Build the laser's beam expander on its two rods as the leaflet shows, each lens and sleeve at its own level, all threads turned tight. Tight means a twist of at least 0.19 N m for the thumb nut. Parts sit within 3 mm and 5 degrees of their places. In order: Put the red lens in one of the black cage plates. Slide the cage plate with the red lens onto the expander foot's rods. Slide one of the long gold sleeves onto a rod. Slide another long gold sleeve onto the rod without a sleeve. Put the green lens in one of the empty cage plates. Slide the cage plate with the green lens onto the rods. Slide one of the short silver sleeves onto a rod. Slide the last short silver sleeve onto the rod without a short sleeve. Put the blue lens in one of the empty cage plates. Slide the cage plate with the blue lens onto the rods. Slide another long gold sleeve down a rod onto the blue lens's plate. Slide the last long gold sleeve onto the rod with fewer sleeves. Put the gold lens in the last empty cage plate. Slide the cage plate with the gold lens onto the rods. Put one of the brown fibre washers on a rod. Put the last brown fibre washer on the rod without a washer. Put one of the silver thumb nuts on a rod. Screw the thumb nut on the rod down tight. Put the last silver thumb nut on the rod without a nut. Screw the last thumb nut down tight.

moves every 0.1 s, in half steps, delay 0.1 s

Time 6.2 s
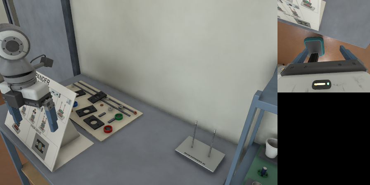C530 R431592365501600501595500470110e369480320

hold
R499496513501502498500
R498492537503504499500
R497486564506508499500
R496480588508512498500
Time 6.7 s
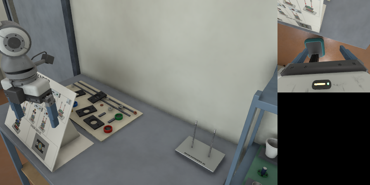C530 R430591371501600502595500468110e369480321

R496476599509514496500
R494476603509514496500
R493478604510512495500
R493478604510512495500
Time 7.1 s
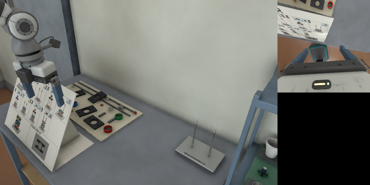C530 R429586392504600508591500458110e370482328

R494476603509514496500
R496476604509514496500
R496478604510514495500
R494476603509514494500
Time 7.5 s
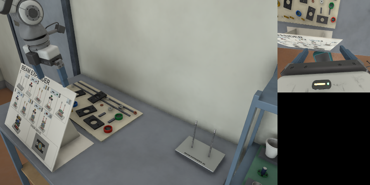C530 R428581414508599514586500450110e371485337

R494476603509512494500
R496476604510512495500
R496478604510512495500
R495478601509514494500
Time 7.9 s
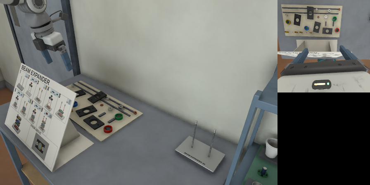C530 R427575436514597519581500441110e372491348

R495488582506512494500
R497504557505506496500
R498510529504502498500
R501506510
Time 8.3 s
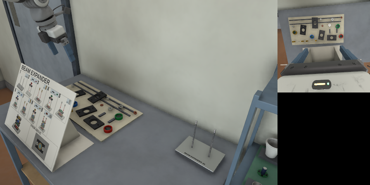C530 R426574451518596521577500436110e373497358

hold
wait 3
B500500499
B500500493
B500500481
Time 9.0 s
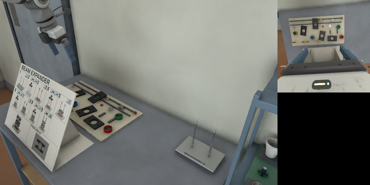C530 R426575452519596522577500436110e373498359

B500500464
R502500497500502500500 B500499448
R504500498 B500499434
B500498421
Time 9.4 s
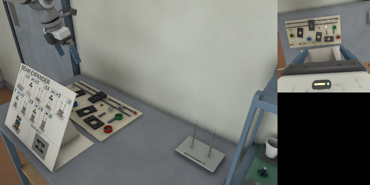C530 R432575448520596521574500432110e377498357

R503500499 B500496410
B501495402
B501493397
R501500498 B500491395
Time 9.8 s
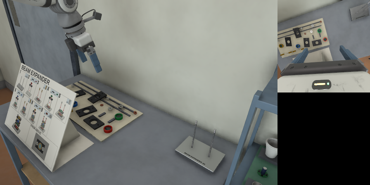C530 R461575427524596517558500419110e388498350

R499498498 B501488398
B501485407
B499483416
B499480426
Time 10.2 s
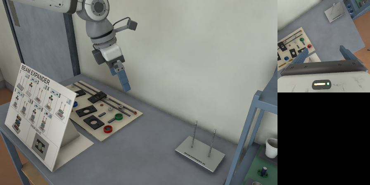C530 R490575396527596511537500407110e400498338

B499477440
R502502502 B499475451
B500474461
R498498502 B501473474
